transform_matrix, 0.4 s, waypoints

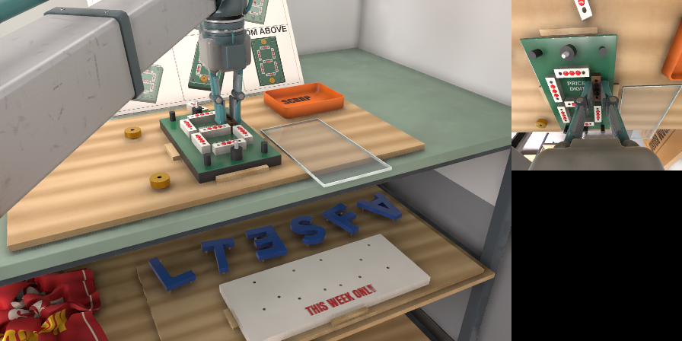R 621 614 48, 0 0 -100, 100 0 0, 13. Base. Camera 359 -74 347, 36 80 -48, 91 -42 -1
matrix: 0.000 1.000 0.001 0.621 1.000 0.000 -0.001 0.614 -0.001 0.001 -1.000 0.048; gripper: 0.013
base: 0.000 0.000 0.000

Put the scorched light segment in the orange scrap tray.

matrix: 0.005 1.000 0.001 0.634 1.000 -0.005 0.003 0.619 0.003 0.000 -1.000 0.078; gripper: 0.007
base: -0.001 0.000 0.000
